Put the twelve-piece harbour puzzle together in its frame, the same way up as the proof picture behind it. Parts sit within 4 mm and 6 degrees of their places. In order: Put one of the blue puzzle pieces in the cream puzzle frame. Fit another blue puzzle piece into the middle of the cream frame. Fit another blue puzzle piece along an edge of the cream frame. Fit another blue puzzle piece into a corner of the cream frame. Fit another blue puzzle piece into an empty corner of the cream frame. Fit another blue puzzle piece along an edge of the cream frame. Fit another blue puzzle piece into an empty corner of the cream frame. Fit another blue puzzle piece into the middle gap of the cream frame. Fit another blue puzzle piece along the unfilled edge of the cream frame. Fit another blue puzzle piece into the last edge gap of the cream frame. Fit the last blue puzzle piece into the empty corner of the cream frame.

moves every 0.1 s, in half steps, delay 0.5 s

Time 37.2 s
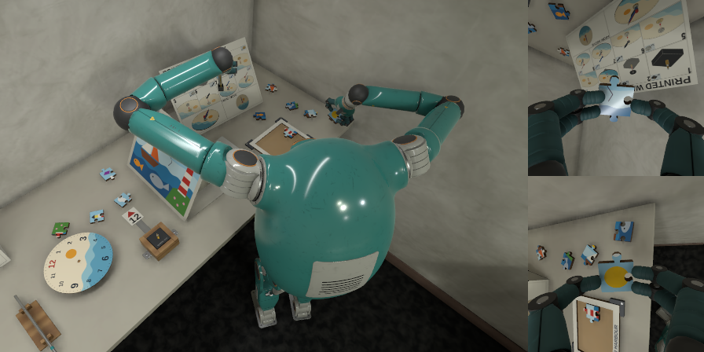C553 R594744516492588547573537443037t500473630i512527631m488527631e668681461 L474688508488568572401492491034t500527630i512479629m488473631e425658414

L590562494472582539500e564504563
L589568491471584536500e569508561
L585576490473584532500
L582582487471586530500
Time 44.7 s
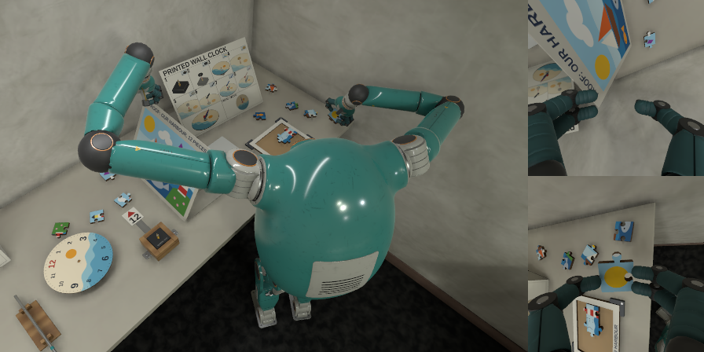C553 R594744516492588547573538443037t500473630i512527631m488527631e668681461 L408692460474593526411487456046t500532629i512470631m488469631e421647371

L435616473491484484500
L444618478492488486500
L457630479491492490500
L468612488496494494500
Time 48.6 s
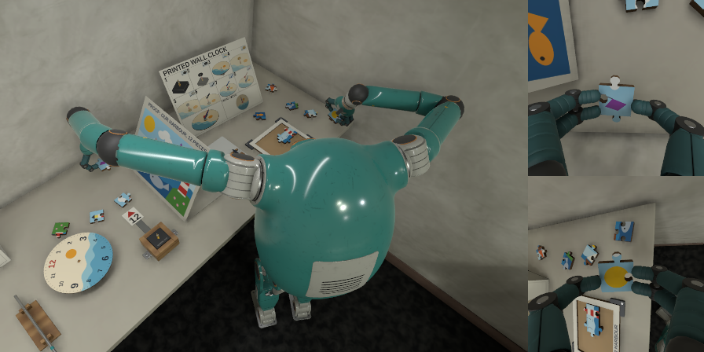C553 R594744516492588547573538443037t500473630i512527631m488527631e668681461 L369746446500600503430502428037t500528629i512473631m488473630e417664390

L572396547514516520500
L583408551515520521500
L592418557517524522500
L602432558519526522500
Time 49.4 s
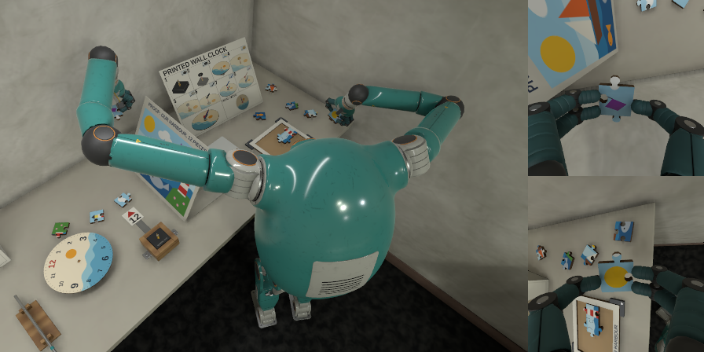C553 R594744516492588547573537443037t500473630i512527631m488527631e668681461 L391698461478596519419493441037t500528629i512473631m488473630e420649378

L623488554512534509500
L624494552507534505500
L626498551503536503500e515494572
L627502549497536501500
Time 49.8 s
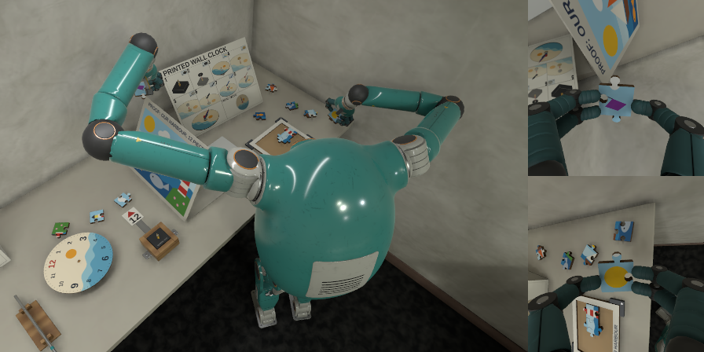C553 R594744516492588547573537443037t500473630i512527631m488527631e668681462 L417684476470587539409486460037t500528629i512473631m488473630e420647383

L626504544494536500500
L628510541487536499500
L627516538484536498500
L626528536479536498500e557500597
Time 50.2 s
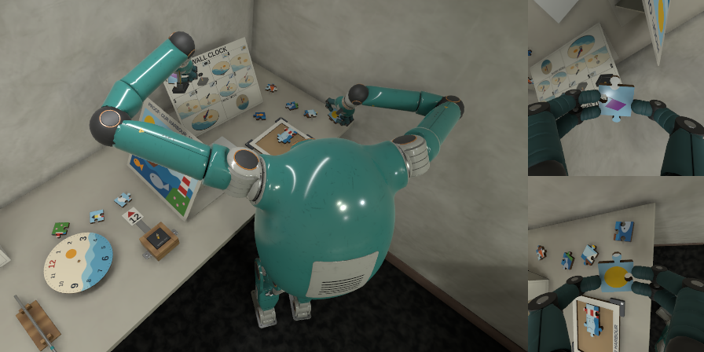C553 R594744516492588547573537443037t500473630i512527631m488527631e668681462 L444681488476582551403482483037t500528629i512473631m488473630e422646397

L624538535477534500500e568504597
L621552532474532501500e575514595
L615568525471530502500e581524591
L605582521471528504500e584534584
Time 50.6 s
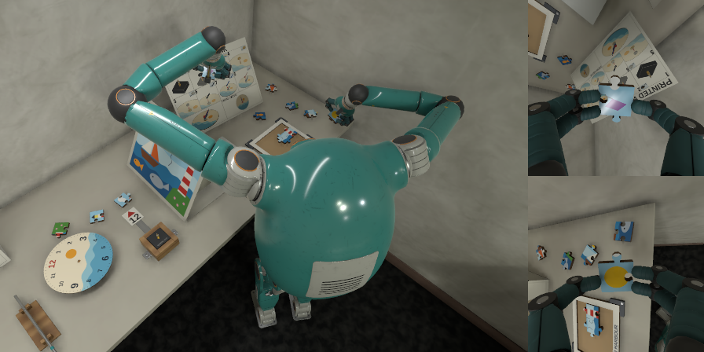C553 R594744516492588547573537443037t500473630i512527631m488527631e668681462 L469683497488585552402482507037t500528629i512473631m488473630e428646412

L598590518473526504500e585540574
L587602514475522503500e581550561
L575612512477520504500e577558551
L561620509481516504500e570564540
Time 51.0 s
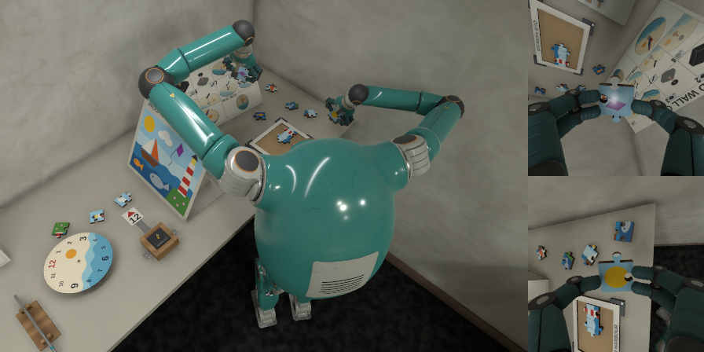C553 R594744516492588547573538443037t500473630i512527631m488527631e668681461 L497691505500593537407486535037t500528629i512473631m488473630e442648433

L551628507486512503500e563570531
L538628506489510502500e554572521
L529630503490508503500e548574514
L519612501e536562507
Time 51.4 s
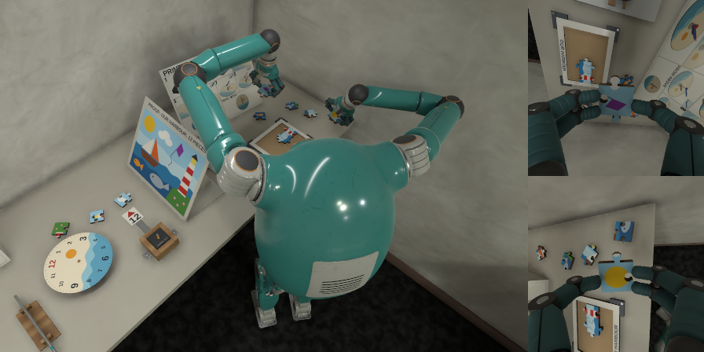C553 R594744516492588547573538443037t500473630i512527631m488527631e668681461 L520714509502599514417494556037t500528629i512473631m488473631e465660453

Rt500505498i500495498 L510586502500502500500
L504558501500502500500
L500540500
L500526500
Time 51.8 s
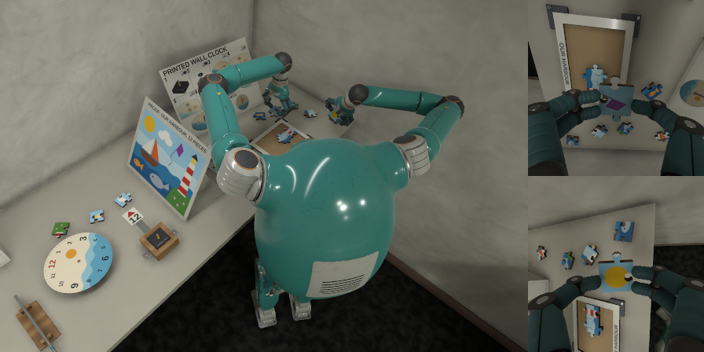C553 R594744516492588547573537443037t500473630i512527631m488527631e668681461 L530738510501600503423499563037t500528629i512473631m488473631e475671457

L500518500
L500510500
hold
hold
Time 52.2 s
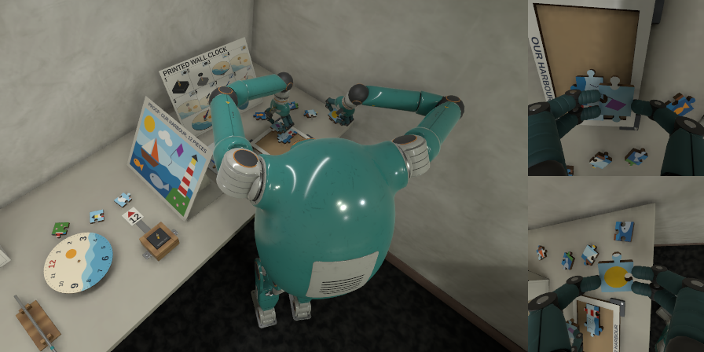C553 R594744516492588547573538443037t500473630i512527630m488527631e668681461 L532758510500600500424500565037t500528629i512473631m488473631e481683458

hold
L497504501496498499500
L497508503493496497500
L499510502494496498500
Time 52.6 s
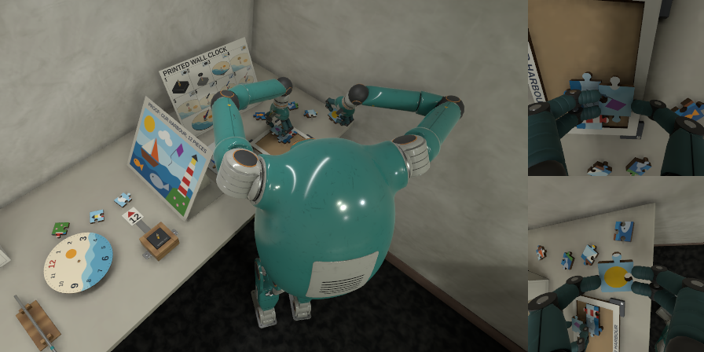C553 R594744516492588547573538443037t500473630i512527630m488527630e668681461 L532763510500600500424500565037t500528629i512473631m488473631e482685458

L501508503
hold
L500504500
hold
hold
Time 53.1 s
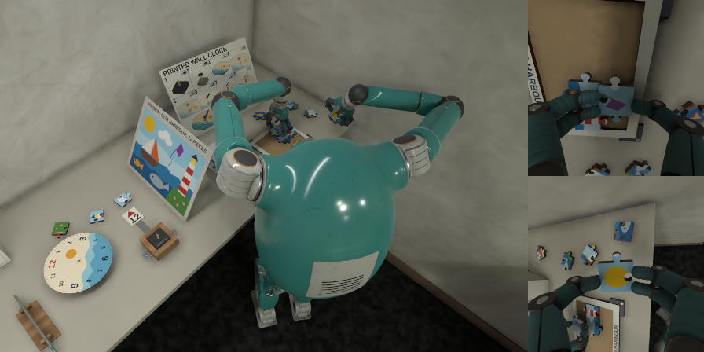C553 R594744516492588547573538443037t500473630i512527630m488527630e668681461 L532764510501600498423502564037t500528629i512473631m488473631e483686458

hold
L500502500500502500500
L500504500500504500500
L500504500
